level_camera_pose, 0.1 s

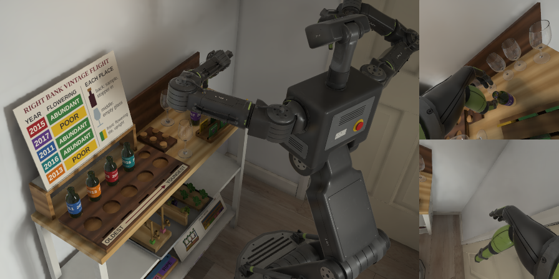R 501 925 1744, 0 100 0, -35 0 94, 96, tips 15 -12 123, 21 106 124, 4 106 125, -13 107 122, -28 104 102. L -10 1098 1589, -2 100 1, 84 2 -54, 37, tips 15 -21 124, 24 -73 126, 6 -73 125, -10 -40 66, -21 -39 60. Base. Camera 1256, 3 65 76, 100 -4 0
R625731686500600500465500594096t500500500i500500500m500500500r500500500l500500500 L497774647498600501584502446037t500500500i500500500m500500500r500500500l500500500 B500500500

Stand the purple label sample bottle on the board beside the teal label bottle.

L498775647498600501584502446037
